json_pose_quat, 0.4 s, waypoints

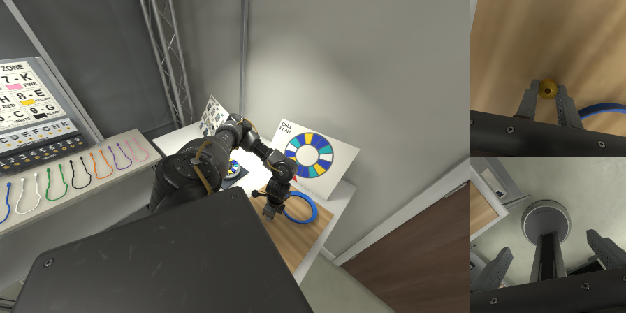R 304 -88 332, 0 0 -100, 0 -100 0, 110. L 375 348 38, 0 -1 -100, 83 55 0, 26. Base. Head 67 41. Camera 84 79 719, 29 69 -66, 92 -39 0
{"right": {"position": [0.304, -0.088, 0.332], "rotation": [0.000, 1.000, -0.001, 0.000], "gripper": 0.110}, "left": {"position": [0.375, 0.348, 0.038], "rotation": [0.003, 0.474, 0.880, -0.002], "gripper": 0.026}, "base": [0.000, 0.000, 0.000], "head": [1.170, 0.718]}

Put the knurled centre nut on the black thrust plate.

{"left": {"position": [0.357, 0.440, 0.081], "rotation": [0.003, 0.269, 0.963, 0.000], "gripper": 0.020}}
